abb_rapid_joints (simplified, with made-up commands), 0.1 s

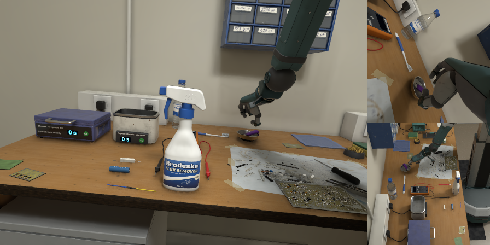R joints 83 82 74 -31 -23, 142 -673 92, -20 -37 -91, 42 -87 26, 21, tips 17 22 107, 17 72 108, 6 44 74. Torso joints 816. Camera 351 114 259, 4 -97 -24, -100 -6 7
MoveAbsJ [83.2,82.3,73.7,-30.5,-23.2], v10, fine, tool0;
g_MoveTo 20.7;
Set_thumb [16.9,21.9,106.5];
Set_index [17.1,71.6,108.0];
Set_middle [6.2,43.6,73.8];
Set_torso [816.5];

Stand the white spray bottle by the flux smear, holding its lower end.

MoveAbsJ [82.3,79.4,82.9,-37.4,-13.5], v400, fine, tool0;
g_MoveTo 20.9;
Set_thumb [16.6,21.6,106.5];
Set_middle [6.2,43.6,73.9];
